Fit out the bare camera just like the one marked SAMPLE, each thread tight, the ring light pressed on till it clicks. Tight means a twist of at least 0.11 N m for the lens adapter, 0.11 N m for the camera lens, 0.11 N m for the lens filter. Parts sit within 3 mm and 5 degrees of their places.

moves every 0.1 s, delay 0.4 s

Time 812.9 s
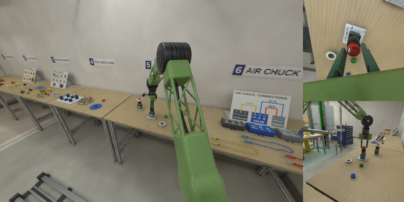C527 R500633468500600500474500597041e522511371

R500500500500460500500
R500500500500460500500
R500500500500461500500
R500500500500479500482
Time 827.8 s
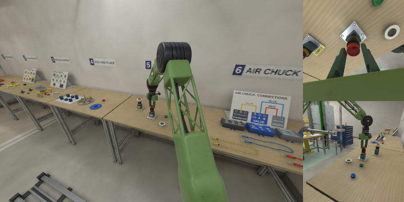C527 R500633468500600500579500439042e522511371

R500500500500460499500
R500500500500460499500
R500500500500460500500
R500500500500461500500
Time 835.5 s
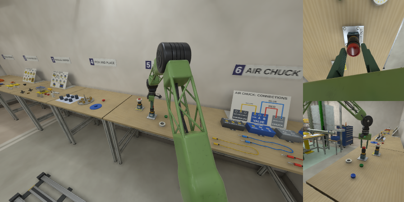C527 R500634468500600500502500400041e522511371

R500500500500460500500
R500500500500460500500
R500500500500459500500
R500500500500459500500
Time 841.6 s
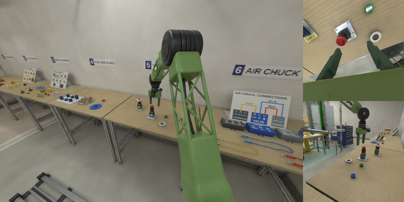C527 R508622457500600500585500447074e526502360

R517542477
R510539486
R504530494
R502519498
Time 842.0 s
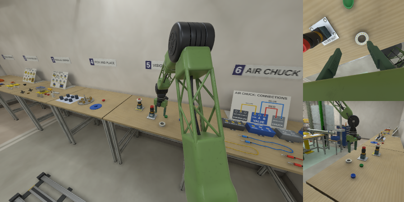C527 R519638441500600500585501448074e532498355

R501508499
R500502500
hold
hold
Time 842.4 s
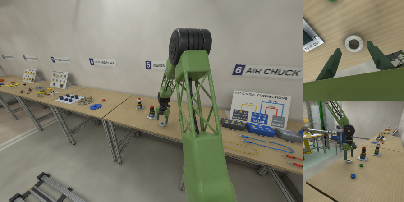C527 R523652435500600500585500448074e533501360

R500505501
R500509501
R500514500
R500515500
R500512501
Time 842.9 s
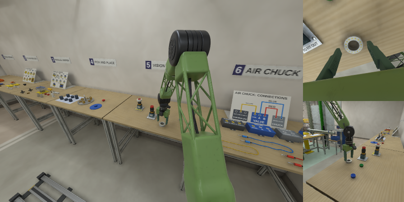C527 R523654435500600500585500448074e533502362

R500508500
hold
hold
R500500500500500500472
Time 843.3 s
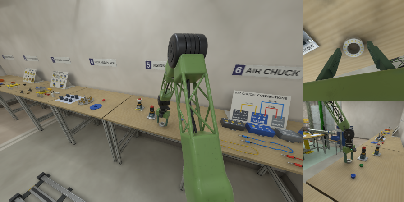C527 R523660436500600500585500448074e533505366

R500500500
hold
hold
hold
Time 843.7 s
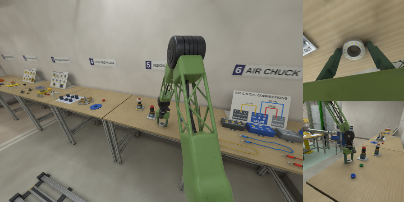C527 R523661435500600500585500448074e533506366

hold
hold
hold
R500491500500499500500
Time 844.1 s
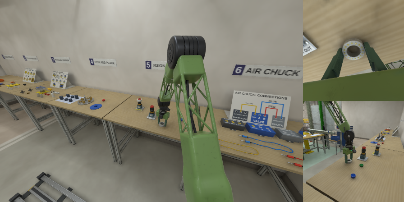C527 R523661435500600500585500448057e533506366

R499480501
R496465505500499500500
R492455512500498500500
R486453519500498500500
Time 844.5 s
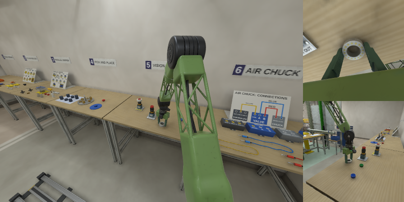C527 R523660436500600500585500448057e533505365

R480457527500498500500
R476464533500498500500
R475469536500498500500
R473472538500498500500
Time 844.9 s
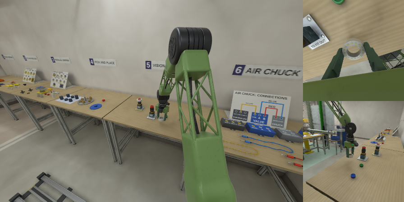C527 R520642440500600500587500450057e532499357

R472475538500498500500
R475485535500498500500
R478497530500498500500
R487506518
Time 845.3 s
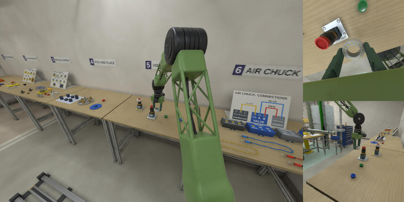C527 R511629453500600500588500452057e529500358

R495510507501499500500
R500508501
hold
hold
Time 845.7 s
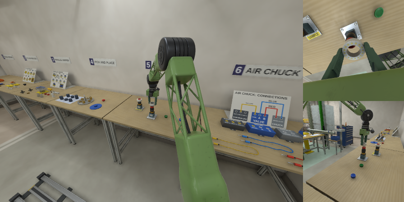C527 R500625467501600499589499455057e522508368

hold
R500505500
R500509500
R500512500
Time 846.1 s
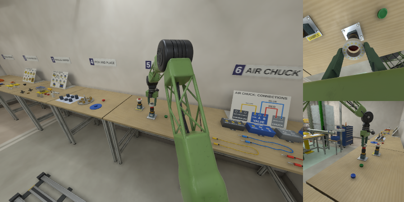C527 R500627468500600500590500456057e522509368

R500512500
R500512500
R500510500
R500508499
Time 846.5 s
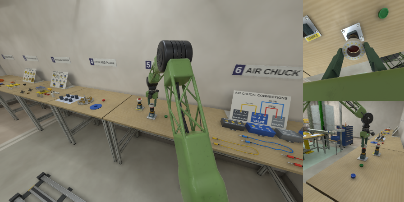C527 R500630468500600500590500456057e522510369

R500508500
R500508500
R500510500
R500511500
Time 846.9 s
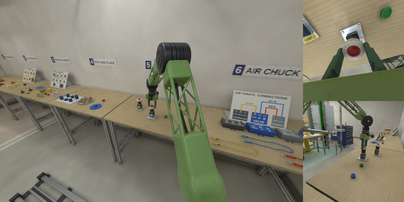C527 R500634468500600500590500456057e522511371

hold
hold
R500509499
R500506499
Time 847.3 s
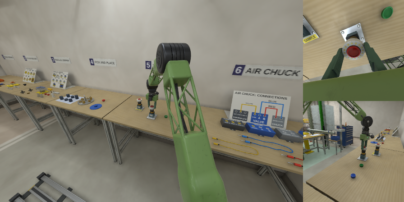C527 R500635468500600501590500456056e522511372

R500503499
R500500499
R500498499
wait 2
R500499499499500500519
hold
R500496500500500500500
R500490500
R500480500
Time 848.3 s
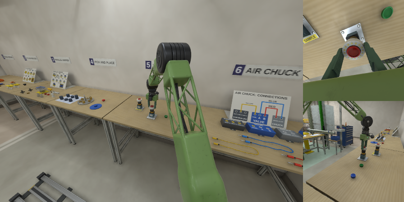C527 R500635468500600500590500456057e522511371

R500472500
R500465500
R500463500
R500471500
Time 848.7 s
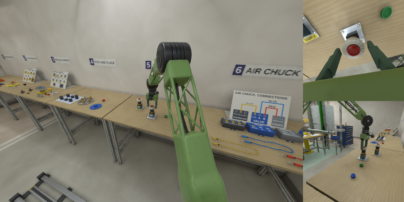C527 R500631468500600500590500456076e522510369

R500482500
R500493500
hold
hold
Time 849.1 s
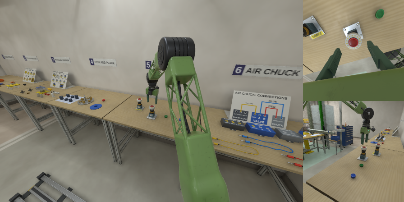C527 R500618468500600500590500456076e523506365

hold
hold
hold
hold
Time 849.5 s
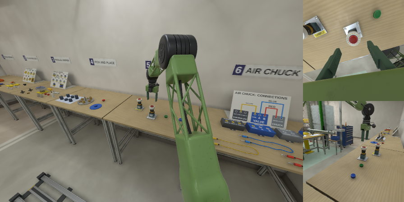C527 R500613468500600500590500456076e523505364

hold
hold
hold
hold
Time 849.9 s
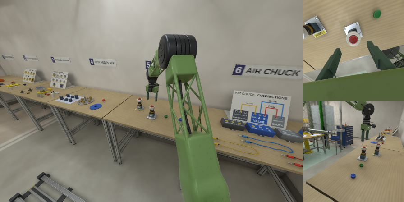C527 R500613468500600500590500456076e523505364

hold
hold
hold
hold
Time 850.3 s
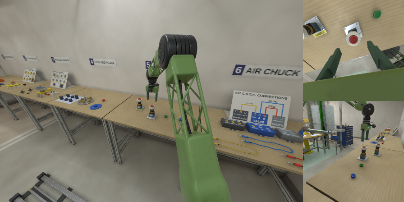C527 R500613468500600500590500456076e523505364

done
